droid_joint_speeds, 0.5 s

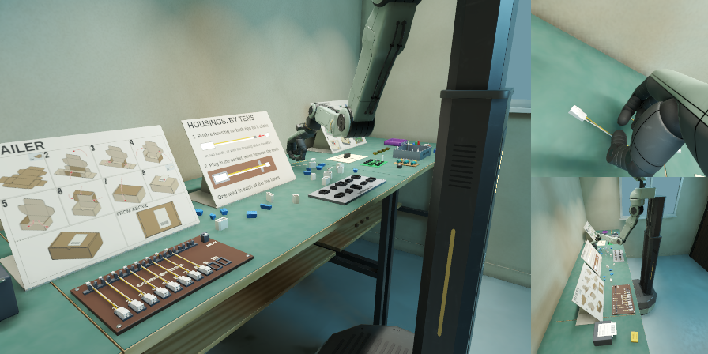R joints 42 23 74 14 -62 -23, 603 -389 808, 2 -1 -100, 93 -37 2, 2, tips 22 41 129, 24 71 131, 8 52 89, -13 49 80. Torso joints 674. Base. Camera -208 944 1157, 57 -78 -26, -81 -59 -2

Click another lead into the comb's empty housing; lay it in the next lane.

[-0.02, 0.01, -0.14, -0.01, 0.14, 0.01, 0.99, 0.000, 0.000, 0.000, 0.000, 0.000, 0.000, 0.000, 0.000, 0.000, 0.000, 0.000, 0.000, 0.000, 0.000, 0.000, 0.000]
